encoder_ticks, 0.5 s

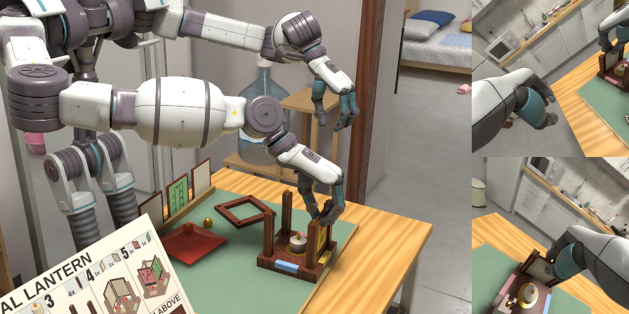R joints 94 35 -93 80 57 -50 47, 882 -116 138, 8 2 -100, 98 19 8, 0, tips 21 48 153, 33 68 154, 9 67 154. L joints 76 44 -58 105 48 -86 51, 741 180 231, -1 0 -100, -100 0 1, 27, tips 21 -35 154, 33 -82 154, 9 -82 154. Torso joints 559. Base. Camera 1347 -1025 734, -55 72 -41, 80 60 -1
3113,2442,987,2960,2699,1475,2584,0,21,48,153,33,68,154,9,67,154,2910,2552,1387,3248,2598,1072,2624,27,21,-35,154,33,-82,154,9,-82,154,559,0,0,2048

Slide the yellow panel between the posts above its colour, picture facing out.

3112,2441,988,2959,2698,1476,2583,1,21,47,153,33,69,154,9,68,154,2910,2552,1388,3248,2598,1072,2623,26,21,-35,153,33,-82,154,9,-82,154,559,0,0,2048
